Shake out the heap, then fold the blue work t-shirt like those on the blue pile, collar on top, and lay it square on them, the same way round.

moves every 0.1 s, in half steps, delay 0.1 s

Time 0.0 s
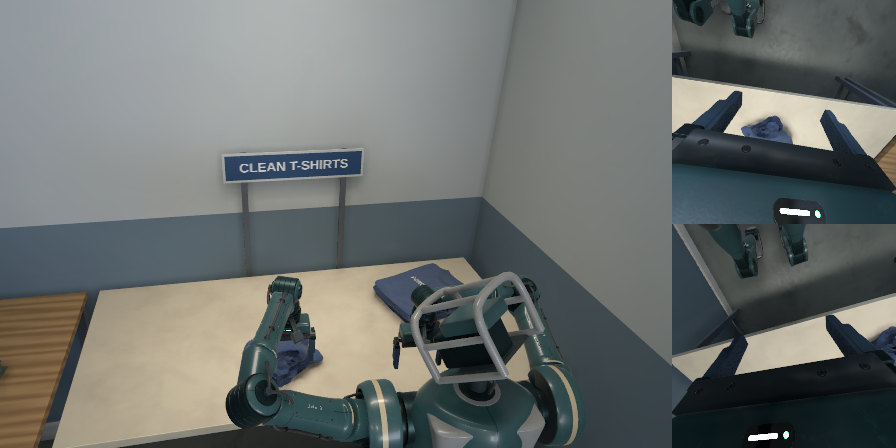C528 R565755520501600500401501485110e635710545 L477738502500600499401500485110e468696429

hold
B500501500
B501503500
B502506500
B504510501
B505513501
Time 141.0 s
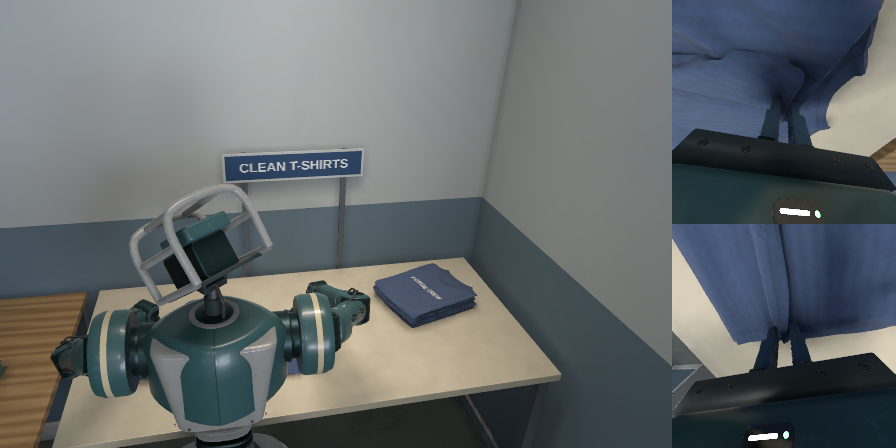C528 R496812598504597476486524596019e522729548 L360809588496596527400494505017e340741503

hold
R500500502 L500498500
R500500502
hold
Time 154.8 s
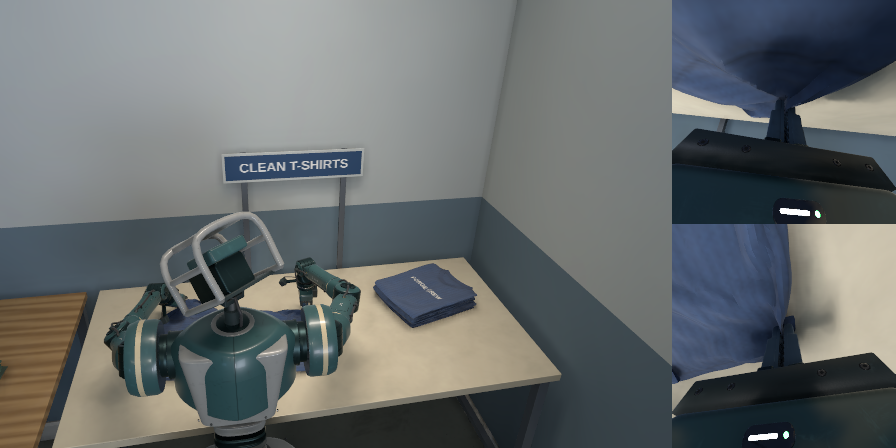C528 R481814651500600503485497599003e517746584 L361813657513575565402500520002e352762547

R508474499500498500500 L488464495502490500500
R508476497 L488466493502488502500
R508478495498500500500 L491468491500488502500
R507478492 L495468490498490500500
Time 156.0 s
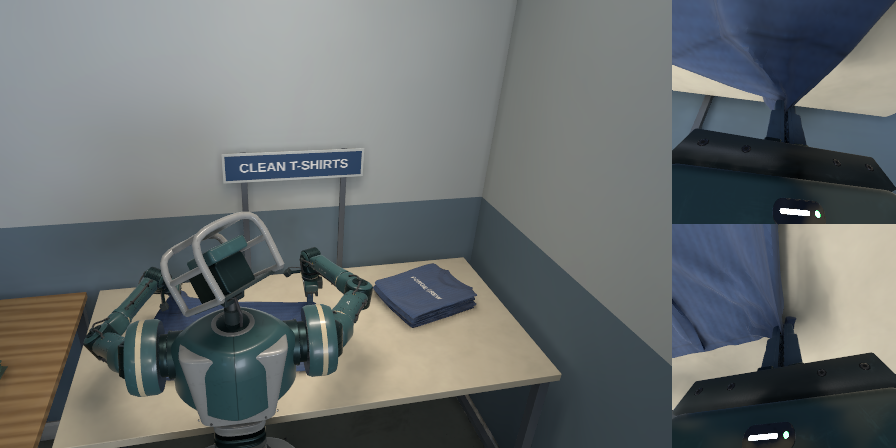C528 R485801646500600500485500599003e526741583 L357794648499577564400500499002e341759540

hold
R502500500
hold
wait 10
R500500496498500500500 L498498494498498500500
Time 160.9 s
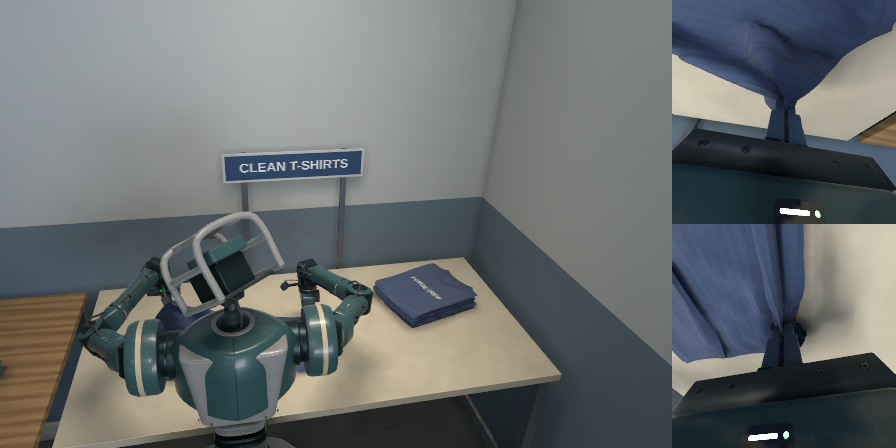C528 R484811634502599486485514598003e526745582 L359791631494592538401500485002e338754540

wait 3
R500500500500500500510
R500498500500500500517
hold
R502498500500500500514
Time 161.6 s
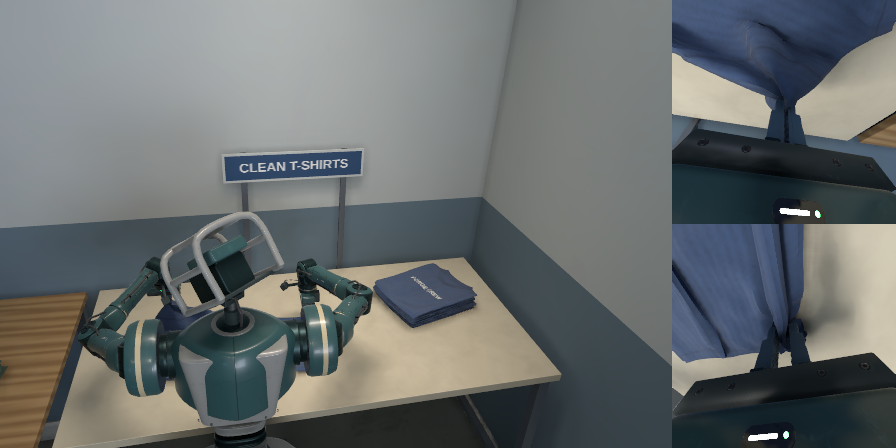C528 R484810634502599486485514598020e526745582 L359791631494592538401500485002e338754540

R502498500
R500498500
hold
hold
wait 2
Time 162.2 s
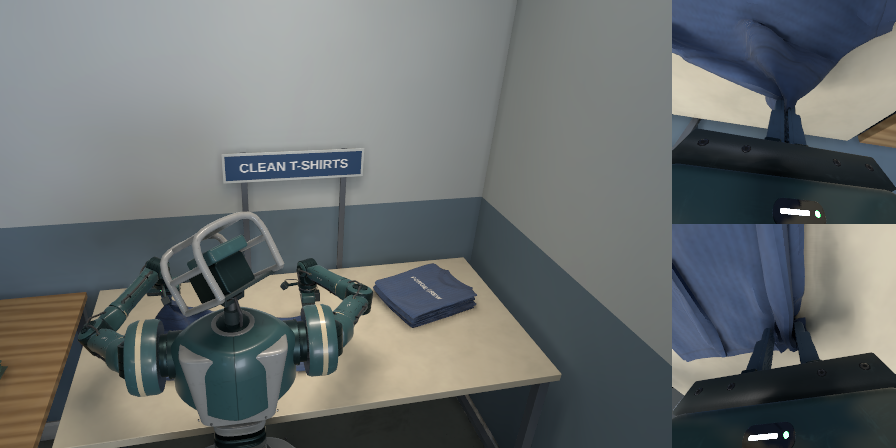C528 R484810634502599486485514598030e526745582 L359791631494592538401500485002e338754540

R500490498502500500503
R500480498504500500507
R500470500504500500500
R500464500506500500505
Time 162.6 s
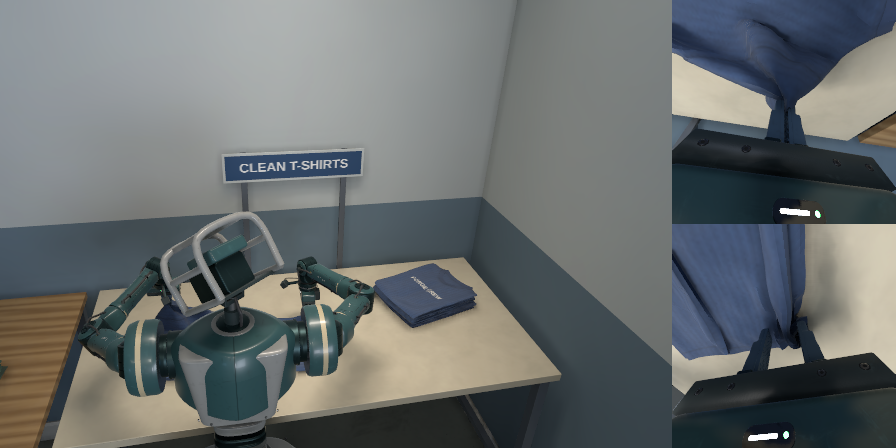C528 R484807634502599488485512598037e528744581 L359791631494592538401500485002e338754540

R502460502508500501500
R504460506508500501504
R509464519508500503500
R514468529508500503503
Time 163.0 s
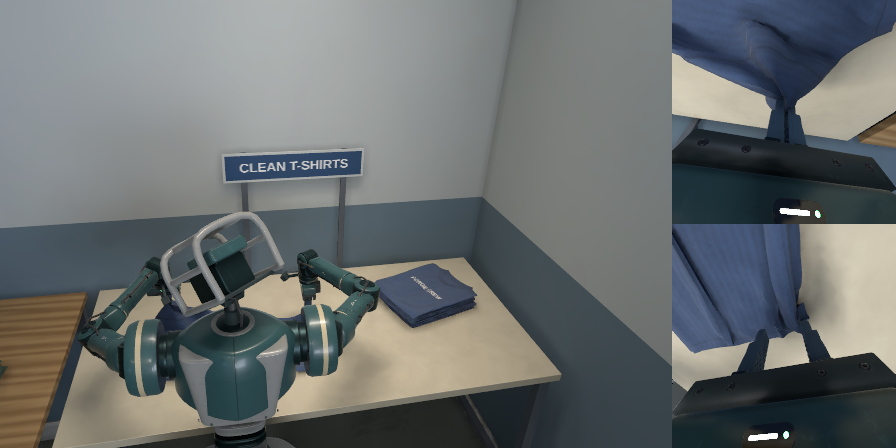C528 R484799635501600494485507599046e531741581 L359791631494592538401500485002e338754540

R519474536508500501500
R521480538506500500500
R518490531504500500500
R512494525504500500500
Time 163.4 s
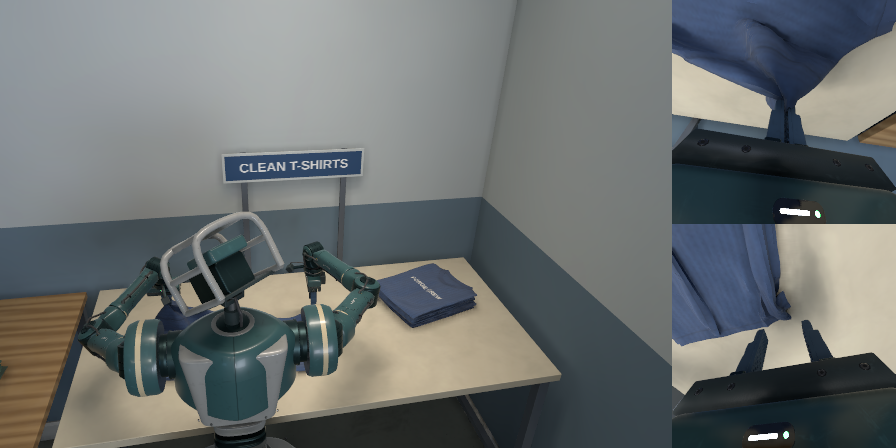C528 R489794643500600498485502599049e531738581 L359791631494592538401500485002e338754540

R507496515
R502498504
hold
hold
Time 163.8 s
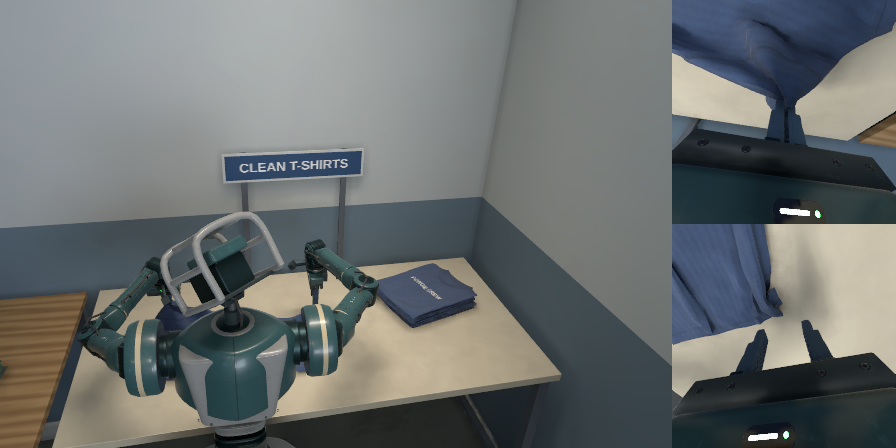C528 R490793645500600500485500599049e530737582 L359791631494592538401500485002e338754540

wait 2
R500500500502494500500
R498502500502488500500
R498502498502482500500
R496502498502476500500
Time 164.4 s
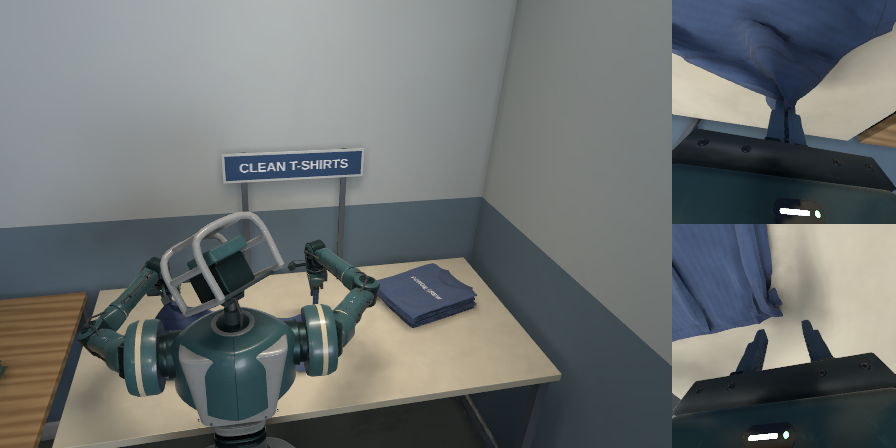C528 R490793645500600501481499598049e530737582 L359791631494592538401500485002e338754540

R496502498502470498500
R494504498502466498500
R494504498502464500500
R496506498502464500500
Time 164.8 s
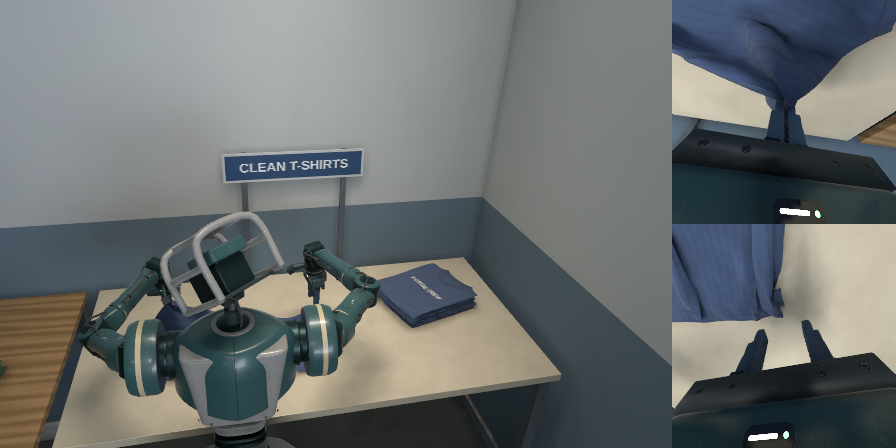C528 R489794645501600502460498592049e531737582 L359791631494592538401500485002e338754540

R496506498502464498500
R494506498504464498500
R494506498504466500500
R496506498502466500500
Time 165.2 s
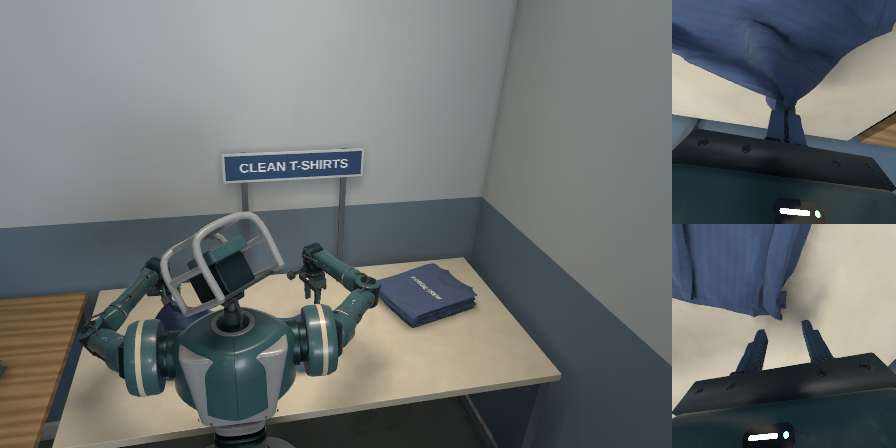C528 R488795644500600504436497577049e532738581 L359791631494592538401500485002e338754540

R496506498502464498500
R494508498502464498500
R494508498502466500500
R496508498502466500500
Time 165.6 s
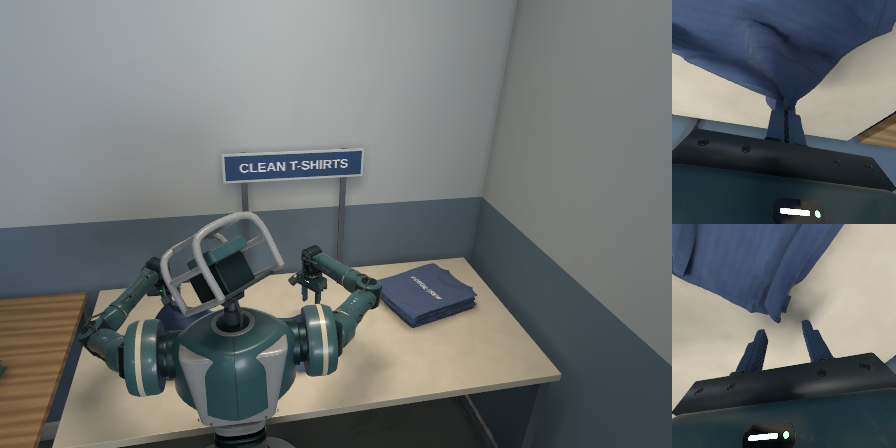C528 R486797644499600506418496557049e533738581 L359791631494592538401500485002e338754540

R496510496502464498500
R496510496500464496497
R496510498500464498500
R494510498500464498500
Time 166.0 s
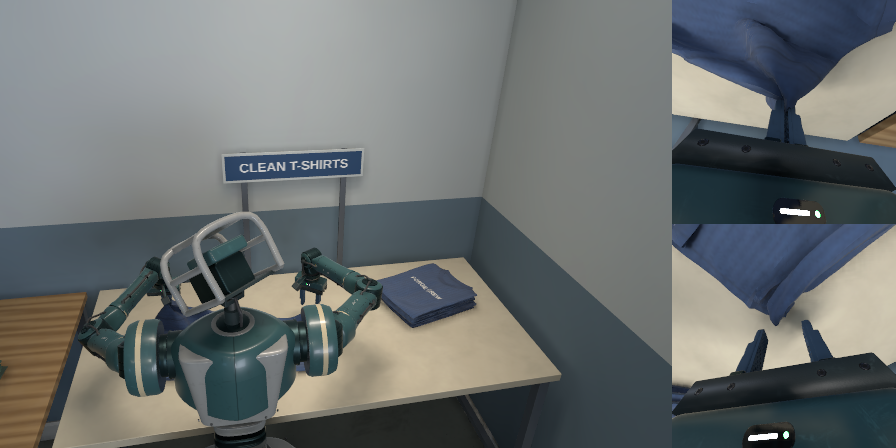C528 R486799643499600507406497533046e533739580 L359791631494592538401500485002e338754540

R496512496500466498500
R494512496500466498496
R496514498500464498500
R496514498500464498500
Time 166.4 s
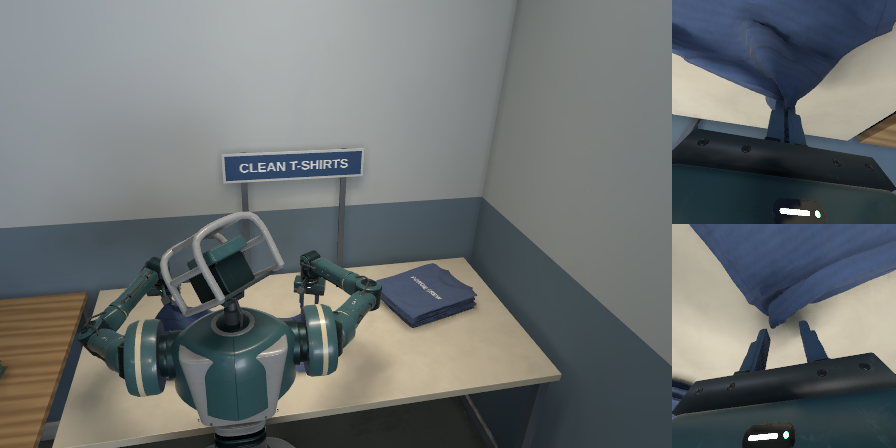C528 R485801642498600506400498507042e533739580 L359791631494592538401500485002e338754540

R496512498502468498500
R496510498502474498500
R498508498500480498500
R498506498500486498500
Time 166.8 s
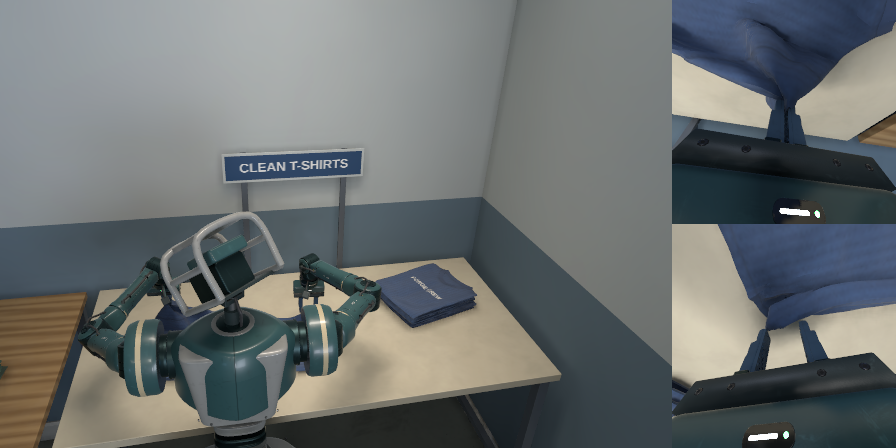C528 R484804642498600507401499483042e532740580 L359791631494592538401500485002e338754540

hold
R500500500500498500500
hold
hold
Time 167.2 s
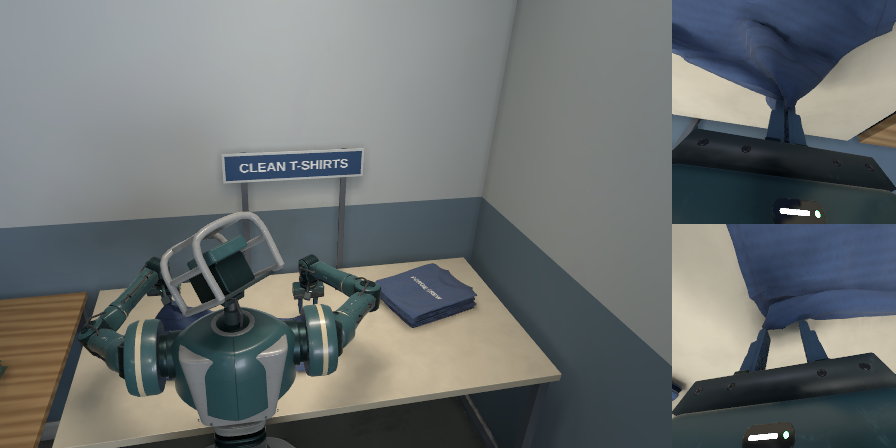C528 R484805641498600507403500476042e532741580 L359791631494592538401500485002e338754540

R498504502498500500500
R498510506496500500500
R497516508494500498500
R495520508492500497500
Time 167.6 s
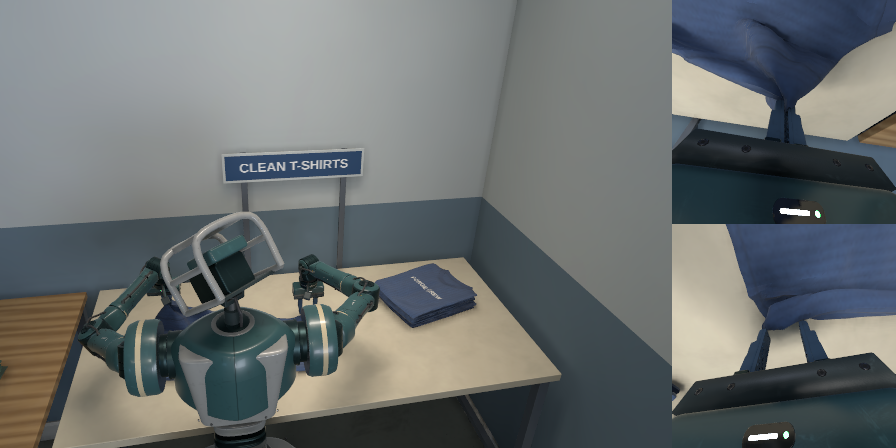C528 R483805642498600505403500476042e531741581 L359791631494592538401500485002e338754540

R496524504494502498500
R498528502496502498497
R500526500498500500508
R502524498498500500490
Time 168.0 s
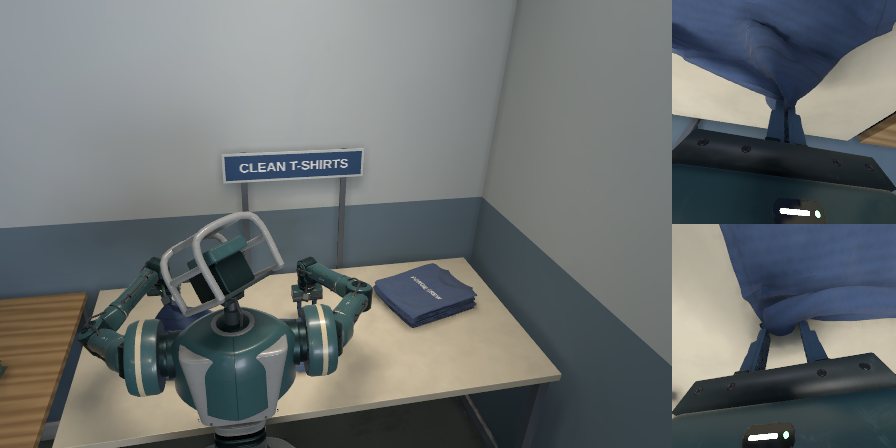C528 R483811643500600501403500477040e526743582 L359791631494592538401500485002e338754540

R502518498
R500514498500500500505
hold
hold
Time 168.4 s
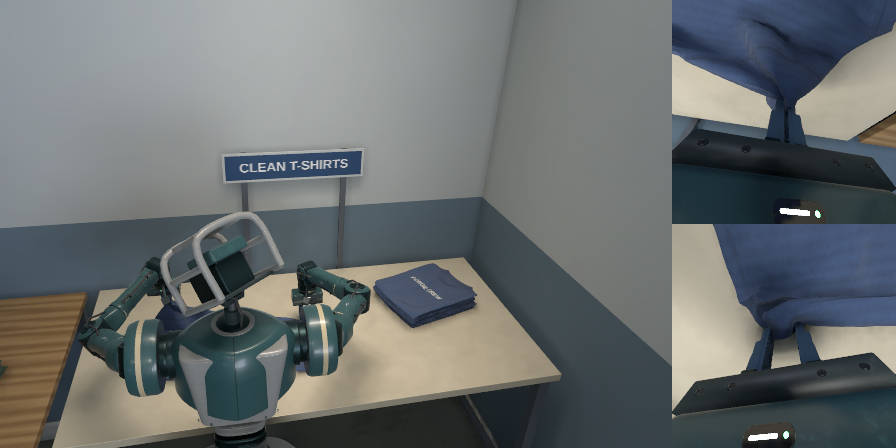C528 R483815643500600500403500477032e525745582 L359791631494592538401500485002e338754540

R500502500
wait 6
R500504500
hold
R500504500500500500490
R500504500500500500490
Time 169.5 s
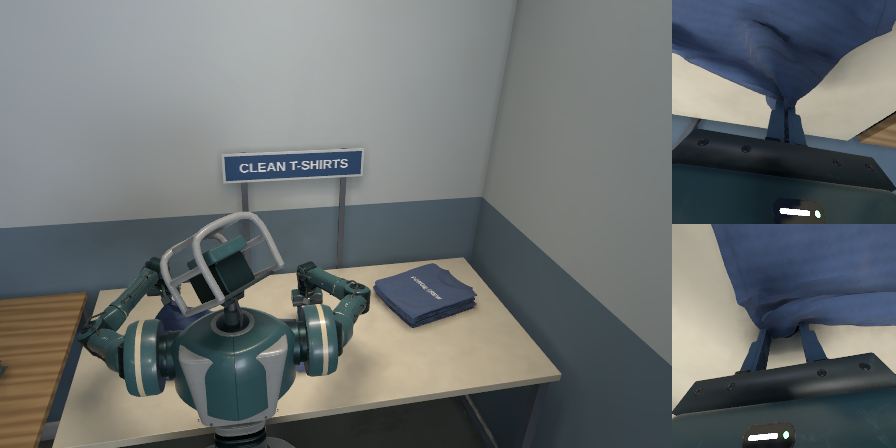C528 R483815643500600500403500477039e525745582 L359791630494592538401500485002e338754540

hold
R500506500
R500506500500500500493
R500504500
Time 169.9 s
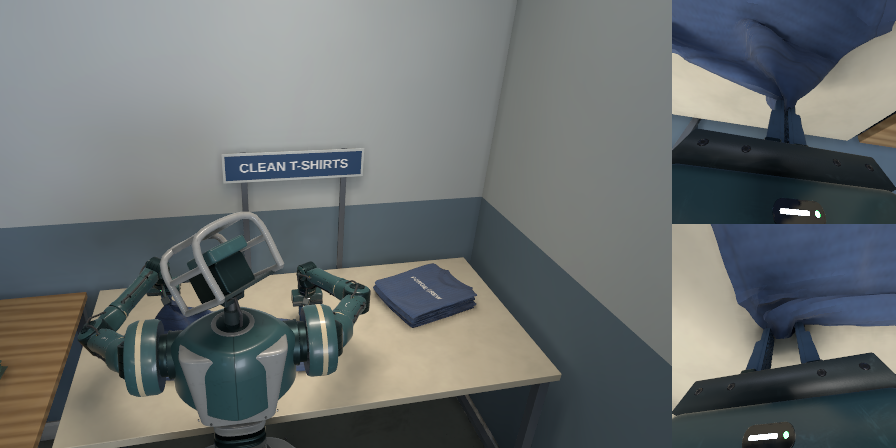C528 R483815643500600500403500477029e525745582 L359791630494592538401500485002e338754540

hold
hold
R500504500500500500490
R500506500500500500490
hold
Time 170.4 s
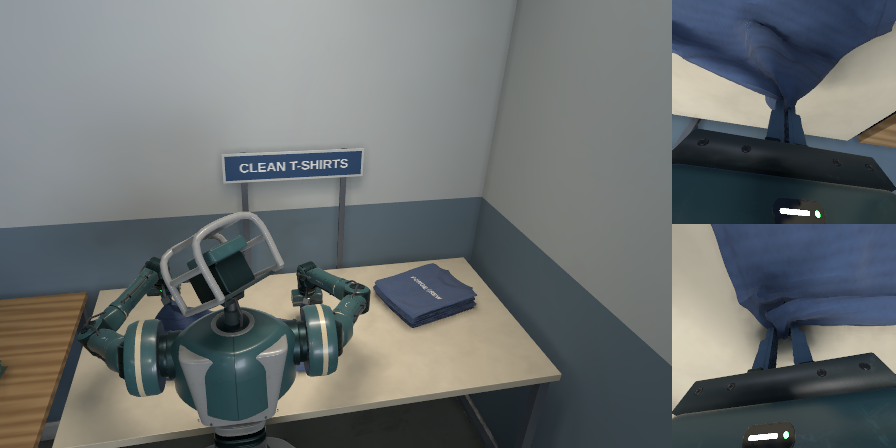C528 R483815643500600500403500477015e525745582 L359791630494592538401500485002e338754540

R500504498
R500504498500500500494
hold
R502506500
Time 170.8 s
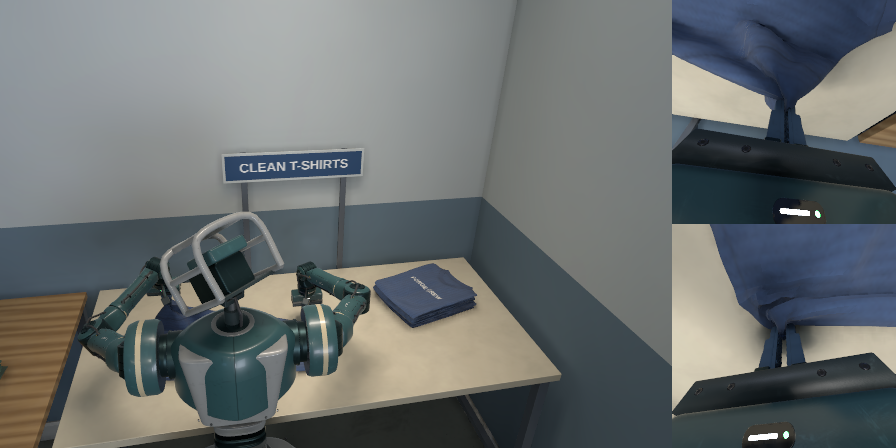C528 R483815643500600500403500477008e525745582 L359791630494592538401500485002e338754540

hold
hold
R500504500
hold
R502506500
hold
R502504500
hold
hold
hold
R502506500
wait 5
R502504500
hold
hold
hold
R502506500
hold
hold
hold
hold
R500504500
hold
hold
